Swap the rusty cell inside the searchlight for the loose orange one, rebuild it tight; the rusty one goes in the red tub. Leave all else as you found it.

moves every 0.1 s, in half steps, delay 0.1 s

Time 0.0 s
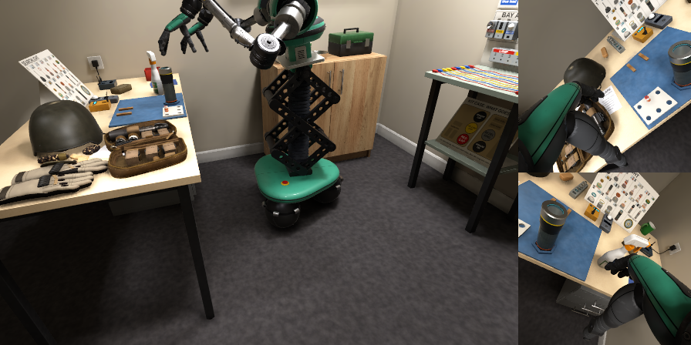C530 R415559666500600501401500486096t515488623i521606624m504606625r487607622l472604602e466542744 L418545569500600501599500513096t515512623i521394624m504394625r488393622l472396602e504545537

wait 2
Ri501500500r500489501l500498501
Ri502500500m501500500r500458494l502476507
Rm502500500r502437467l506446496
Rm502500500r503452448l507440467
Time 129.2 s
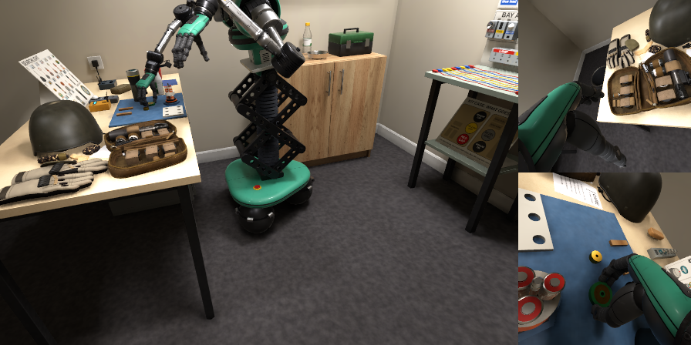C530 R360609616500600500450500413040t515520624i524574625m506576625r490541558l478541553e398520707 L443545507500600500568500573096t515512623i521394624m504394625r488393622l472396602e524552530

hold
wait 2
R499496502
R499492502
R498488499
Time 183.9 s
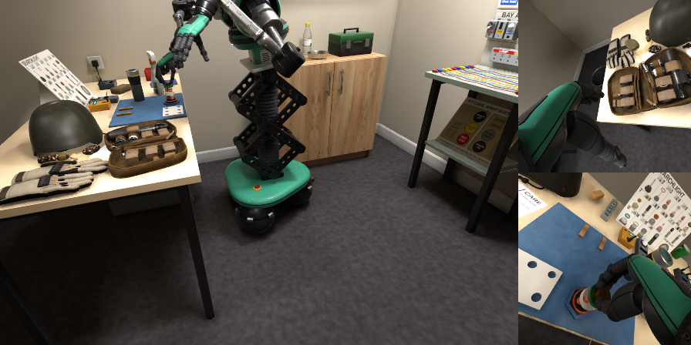C530 R387585618500600500402500479015t513534624i524559625m507567625r490543556l478542550e398512705 L443545507500600500568500573096t515512623i521394624m504394625r488393622l472396602e524551530

hold
R499502502501524498500e497500476
R500502500501544498500
R500502500500538500500t508526490
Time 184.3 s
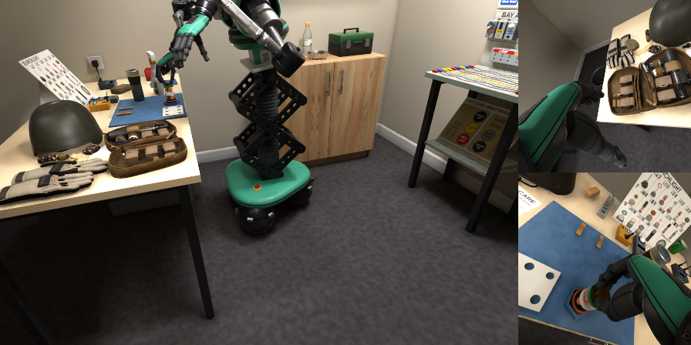C530 R387585618500600500400500492015t514533624i525559625m506567625r490543556l478542550e398512701 L444545507500600500568500573096t515512623i521394624m504394625r488393622l472396602e524552530

hold
hold
hold
R502502501501524498500
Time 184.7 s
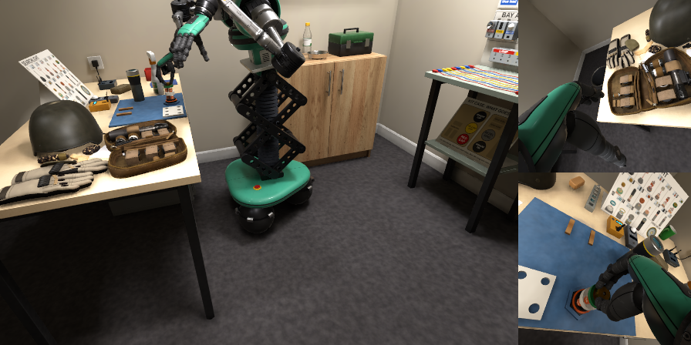C530 R387585618500600500400500499015t514534624i525559625m506567625r490543556l478542550e397513699 L443545507500600500568500573096t515512623i521394624m504394625r488393622l472396602e524551530

R500502500501544498500
R500502500501538498500
R500502503500518500500t506526489i497489496m499483493
Rt497518492i498493498m500488496
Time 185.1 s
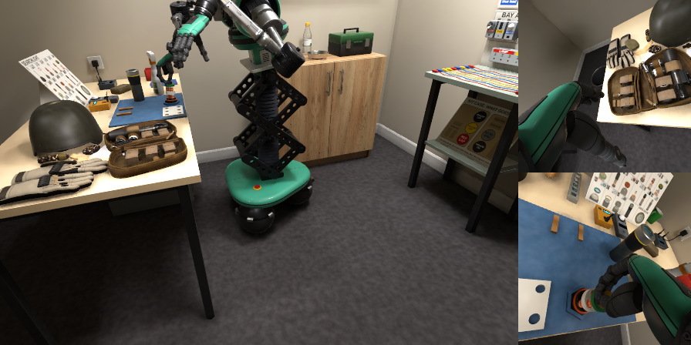C530 R386585617500600500402500520000t521545621i523554623m506559622r490543556l478542550e397515694 L443545507500600500568500573096t515512623i521394624m504394625r488393622l472396602e524551530

hold
Ri499491497
Rt499517492i499491497m499492497
R501504498t499518492i499490497
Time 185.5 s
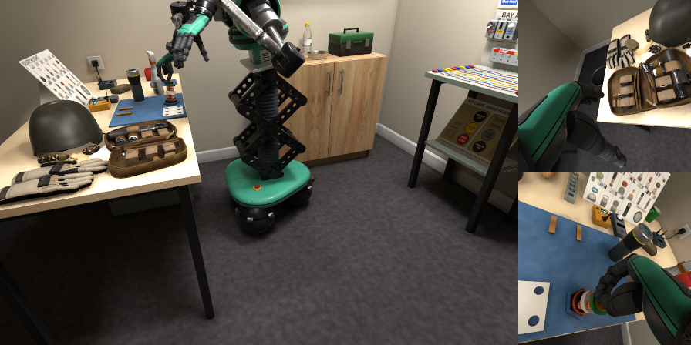C530 R386585618499600500402500521000t520545621i523553624m506558623r490543556l478542550e397515694 L443545507500600500568500573096t515512623i521394624m504394625r488393622l472396602e524551530

R500504497m499492497
R500504494t499519491i498490496m500491496
R498502493i497488495
R497500492i497487495m500494498
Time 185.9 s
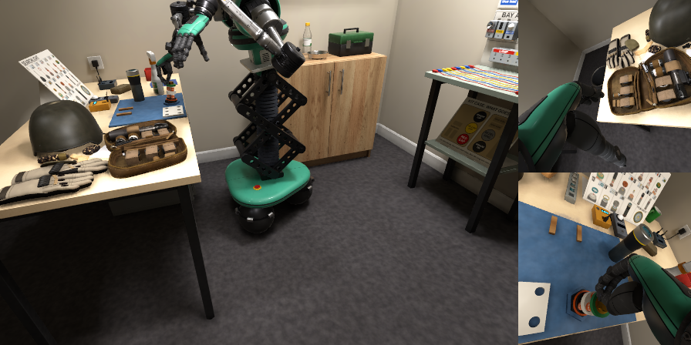C530 R386585617500600500402500521000t518547621i523555625m506553621r490543556l478542550e397515693 L443545507500600500568500573096t515512623i521394624m504394625r488393622l472396602e524552530

R495498490e501492490
R494496489t500514493i498488495m499497499
R494496489t501516493i498487495m499497499
R494496489t498492504i500498500m501507504r500497510l501497509
